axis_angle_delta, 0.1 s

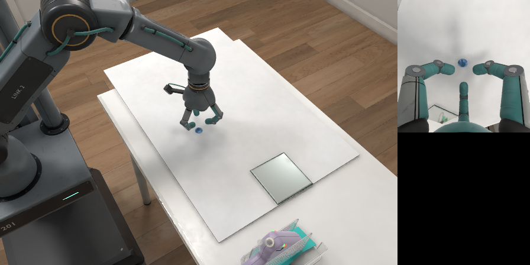R 188 542 46, 0 0 -100, -24 97 0, 37, tips 0 -27 133, 23 13 133, -23 13 133. Camera 766 186 840, -53 33 -78, 53 85 0

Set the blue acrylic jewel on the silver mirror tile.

position: 0.0 0.0 -0.4; gripper: 3.7; thumb: 0.0 0.0 0.0; index: 0.0 0.0 0.0; middle: 0.0 0.0 0.1
